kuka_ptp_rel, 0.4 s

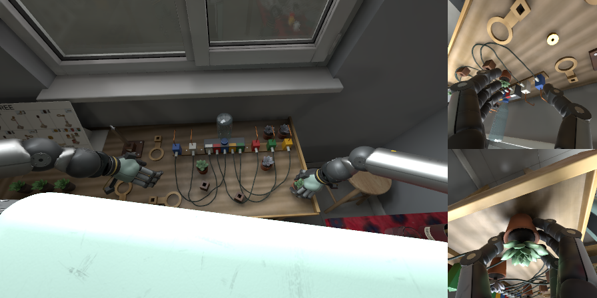R joints 66 63 -112 104 -40 -9 -51, 385 -290 796, 1 25 -97, -100 8 1, 46, tips 0 -33 145, 23 25 147, 0 30 147, -23 14 147. L joints 21 98 -65 136 -26 -16 -11, 329 318 940, 31 -31 -90, 57 82 -8, 71, tips 0 45 145, 23 -43 147, 0 -44 146, -23 -43 147. Torso joints 847. Base. Camera 118 8 1556, 48 6 -88, 12 -99 0

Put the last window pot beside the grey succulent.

R: PTP_REL {A1 3.54, A2 3.33, A3 1.86, A4 5.32, A5 -5.13, A6 -0.04, A7 2.42}
R: GRIP(31.1)
L: PTP_REL {A1 -0.02, A2 0.04, A3 -0.03, A4 0.02, A5 0.06, A6 0.00, A7 -0.03}
L: GRIP(70.9)
